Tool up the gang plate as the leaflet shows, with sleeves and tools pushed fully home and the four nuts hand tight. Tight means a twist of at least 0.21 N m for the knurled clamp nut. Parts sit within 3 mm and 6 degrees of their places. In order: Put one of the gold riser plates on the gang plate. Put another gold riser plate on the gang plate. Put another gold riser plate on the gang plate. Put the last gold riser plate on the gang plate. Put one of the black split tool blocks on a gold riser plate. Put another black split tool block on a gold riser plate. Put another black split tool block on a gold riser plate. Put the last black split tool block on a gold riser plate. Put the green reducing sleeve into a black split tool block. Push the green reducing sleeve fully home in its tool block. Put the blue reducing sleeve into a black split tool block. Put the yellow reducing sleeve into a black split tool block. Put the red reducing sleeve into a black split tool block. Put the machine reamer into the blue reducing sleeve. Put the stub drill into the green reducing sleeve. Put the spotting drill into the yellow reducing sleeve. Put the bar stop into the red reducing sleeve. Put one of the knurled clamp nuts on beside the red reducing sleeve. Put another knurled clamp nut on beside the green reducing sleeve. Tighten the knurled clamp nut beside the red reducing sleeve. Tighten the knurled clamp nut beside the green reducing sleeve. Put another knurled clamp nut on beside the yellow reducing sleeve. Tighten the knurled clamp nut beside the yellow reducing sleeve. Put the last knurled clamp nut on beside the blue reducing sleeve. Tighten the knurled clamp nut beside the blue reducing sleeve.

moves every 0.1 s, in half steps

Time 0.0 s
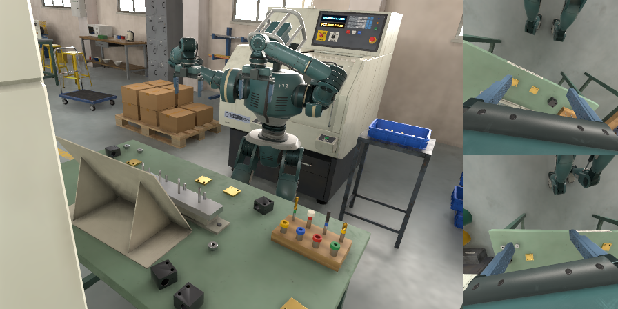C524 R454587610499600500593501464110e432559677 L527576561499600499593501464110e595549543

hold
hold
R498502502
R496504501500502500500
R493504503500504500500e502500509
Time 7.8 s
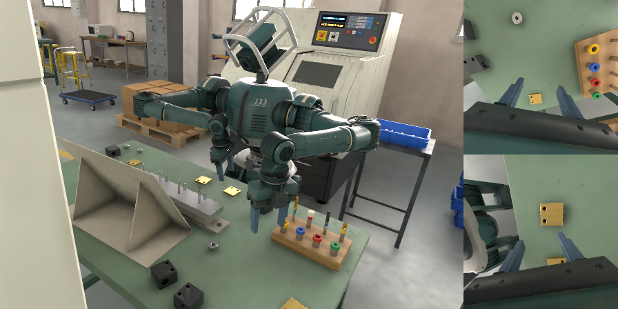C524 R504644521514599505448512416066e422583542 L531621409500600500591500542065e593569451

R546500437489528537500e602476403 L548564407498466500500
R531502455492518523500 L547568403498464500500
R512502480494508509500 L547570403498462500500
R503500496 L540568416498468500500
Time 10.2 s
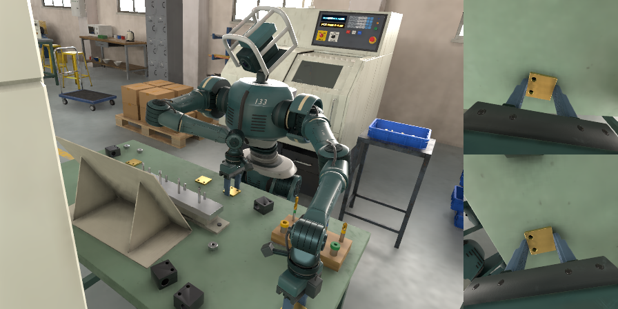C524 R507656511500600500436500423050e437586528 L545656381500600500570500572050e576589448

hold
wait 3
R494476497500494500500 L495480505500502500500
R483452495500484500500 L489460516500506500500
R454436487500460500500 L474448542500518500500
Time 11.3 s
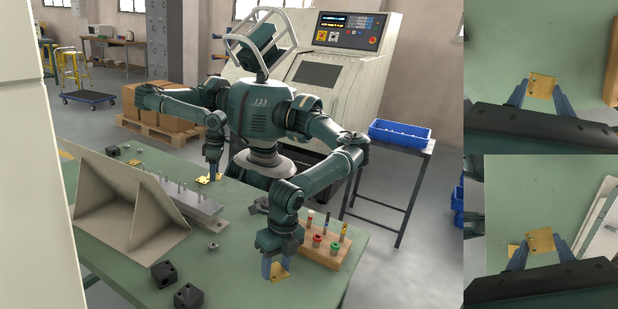C524 R490637506500600500484500401049e423575542 L535642396500600499586500551049e588579449

R393444464500412502500 L437458596502546500500e504472503
R389448463500412502500 L435460598502548500500
R387454463500410502500 L433462599502548500500
R392466466502416502500 L433464599502548500500
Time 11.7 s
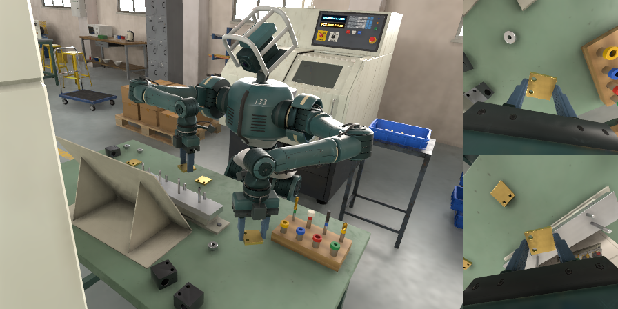C524 R462624497500600499557499418049e414573554 L519632420500600499599500514049e588574450

R411488473502436502500 L430466603502548500500
R439504480500456500500 L427468606502550500500
R469506490500478500500 L427468608502552500500e439474501
R493502497 L427472608502550500500
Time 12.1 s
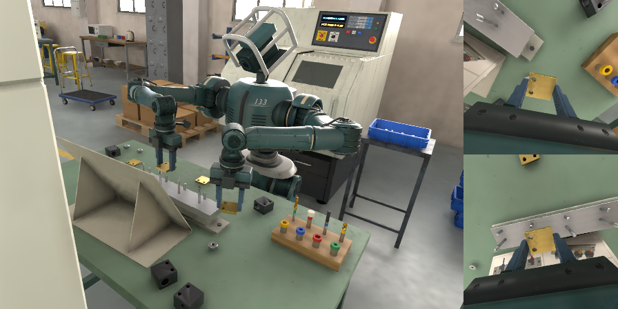C524 R448623494500600500581500441049e412574558 L505626440500600500598500481049e578570449

L429478609500550500500
L432486601500546500500
L446498581500534500500
L465508555502520500500
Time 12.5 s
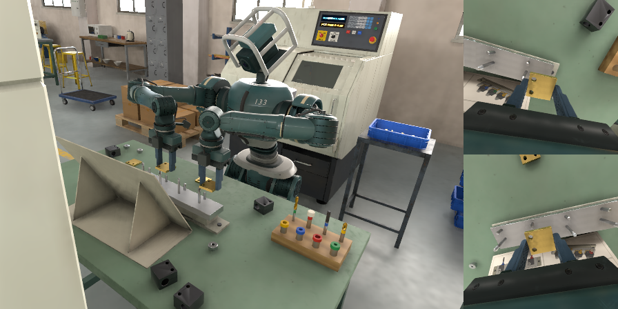C524 R448623494500600500581500442049e412574558 L490622463501600499585499447049e562567451

L483506525
R500498498
L500500500500500500500
hold
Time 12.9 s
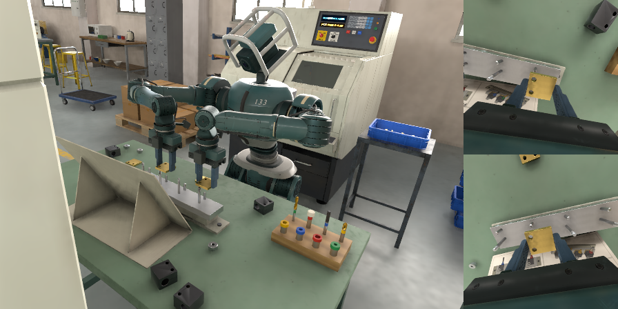C524 R448623493500600500581500442049e412574558 L486623468500600500582500442049e559568451

hold
hold
R502500502
hold
hold
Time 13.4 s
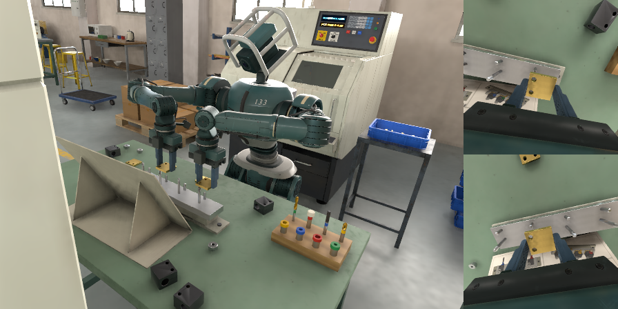C524 R448623494500600500581500442049e412574558 L487623468501600500582499442049e559568451

R499500506 L498502500501500492500
R500502510501502496500 L496506499501500484500
R499502508502504488500 L498510502500500488500
R497502504503502482500 L498512500
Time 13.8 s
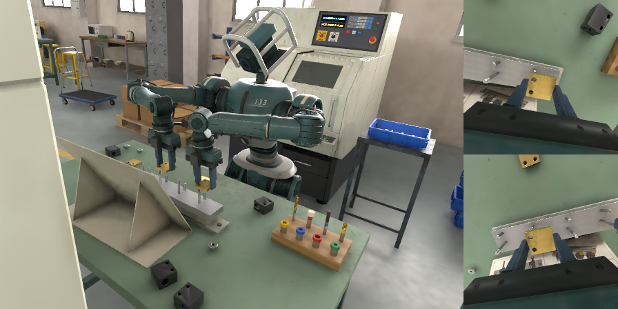C524 R448624495506600501580496441049e411575560 L486625468508600501581494442049e555568452

R500506500502500488500 L500514498
R500512500 L498516500
R498514500 L498516500
R498516500 L498516500500500502500
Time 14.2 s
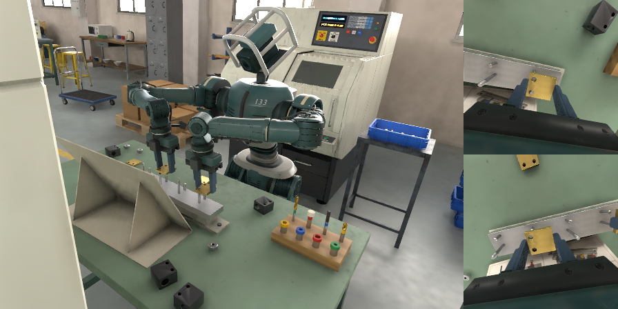C524 R448626495509600501580494441049e411578560 L486628468508600500581494442049e555570452

R498518500 L498516500498500510500
R500516500 L500512500499500518500e530502491
R502514500499500508500 L500506500
R502512500499500516500 L502500500499500504500
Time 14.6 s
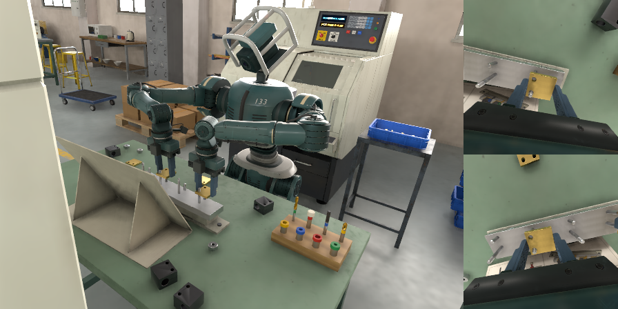C524 R448630495507600501580495441049e411579560 L486631468500600500582500442049e559571451

R502506500498500512500
L500498500
hold
hold
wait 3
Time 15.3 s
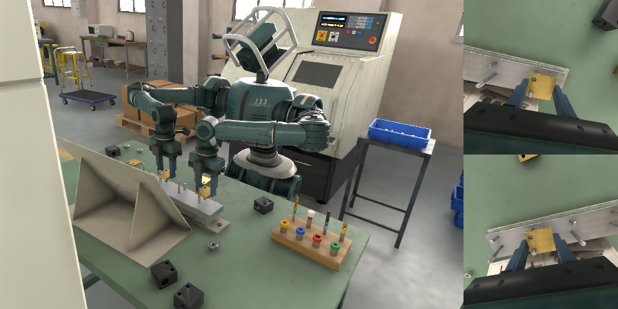C524 R448631495501600500580499441049e411578559 L486631468500600499582500442049e559571451

L502500502
hold
hold
R500518500 L500518500
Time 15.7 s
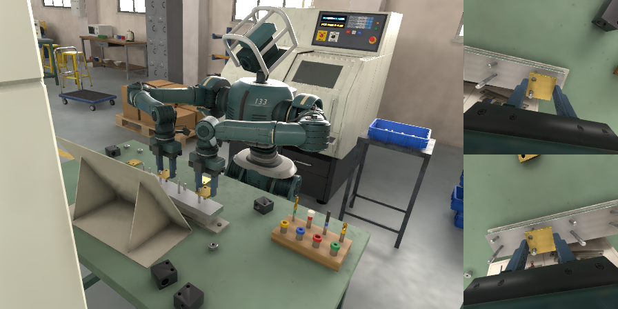C524 R448631495501600500580499441049e411578559 L486631468499600499582500442049e559571451

R502536500 L500536500
R502540500 L500540500
R502532500 L500534500
R502520500 L500520500
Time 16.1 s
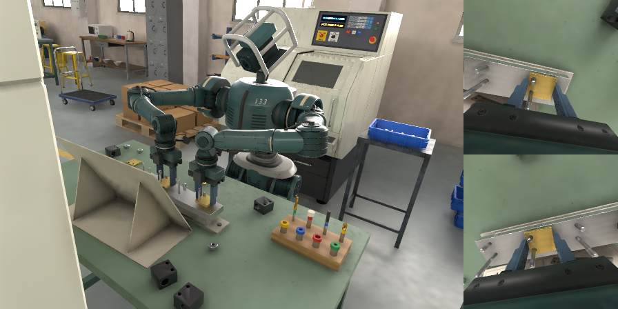C524 R448639495501600500580499440049e411582559 L486639468500600499582500442049e558575450

R502510500 L500508500
hold
R502502500500500500517 L502502500500500500517
hold
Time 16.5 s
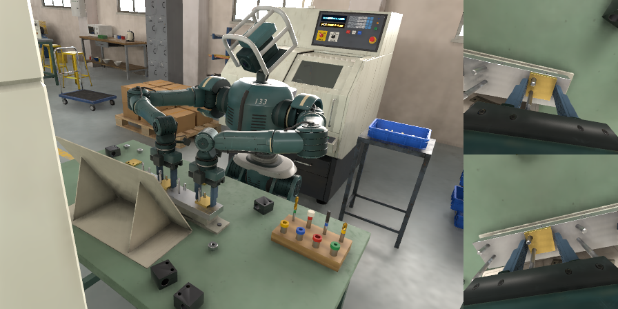C524 R448640495501600500580500440059e411583559 L486640468500600499582500442056e558575450

hold
hold
hold
hold
R498466500 L499474508500492500500
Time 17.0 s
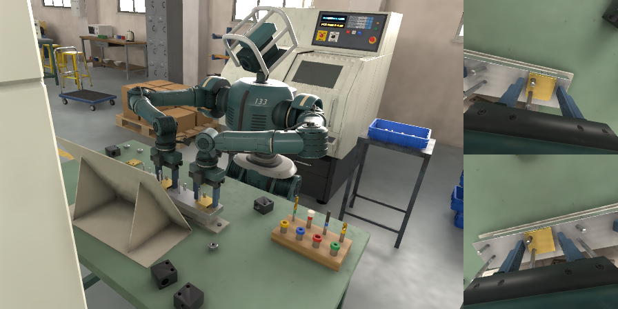C524 R448640495501600500580499440066e411583559 L486640468500600499582500442066e558576450

R498434502e502462500 L496448522500478500500
R497422506 L493446562500452500500
R489430514502506500500 L491464600500426500500e462462517
R470454539502522500500 L488486620500412500500
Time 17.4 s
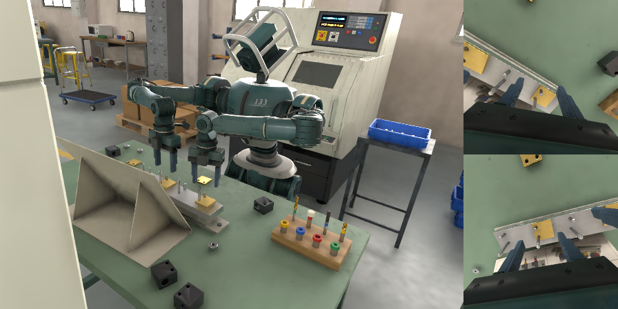C524 R446623497501600501578500437066e411575561 L484630484499600499598501482066e554569453

R451482566500538500500 L487504626500408500500
R436500584500550500500 L489518626500408500500
R430512593500558500500 L489528624500408500500
R429520597502560500500 L490540620500408500500
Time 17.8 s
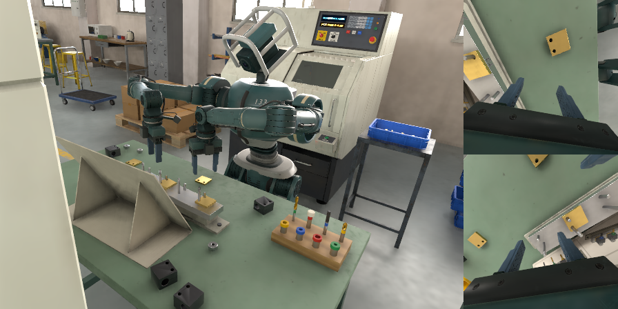C524 R434624514501600500553499415066e405576582 L482634509499600499591501541066e537565461

R427524598502562500500 L488548618500408500500
R427528596500562500500e506514621 L491550594500424500500e429508556
R427532596500562500500 L494548564502446502500
R429534595502562502500 L498530532502472502500
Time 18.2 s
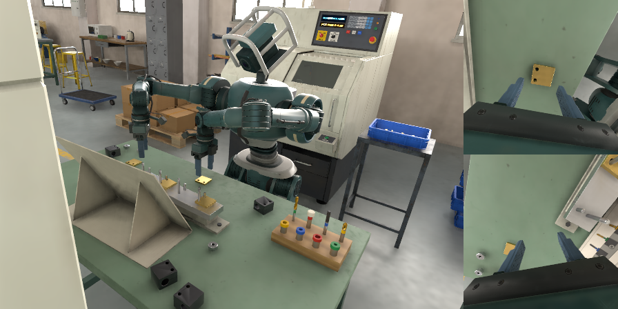C524 R416631538501600499501499400066e406580609 L480645531500600499553501585066e522567472

R429538595502562500500 L498510510
R430542593502562500500 L500502502500498500500
R432548589502560502500 L500500500
R448548572500548502500
